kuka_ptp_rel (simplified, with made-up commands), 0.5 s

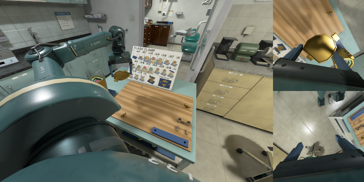R joints -20 138 36 111 -46 80 -139, 384 -243 326, 0 0 -100, 0 100 0, 110. L joints 66 95 -54 102 -85 101 -109, 340 517 219, 1 -1 -100, -89 45 -1, 101. Torso joints 439. Base. Head 50 40. Camera 84 66 516, 48 59 -65, 77 -64 0

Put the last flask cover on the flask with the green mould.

L: PTP_REL {A1 3.76, A2 9.66, A3 -2.83, A4 -13.66, A5 0.08, A6 2.61, A7 -21.82}
L: GRIP(90.0)
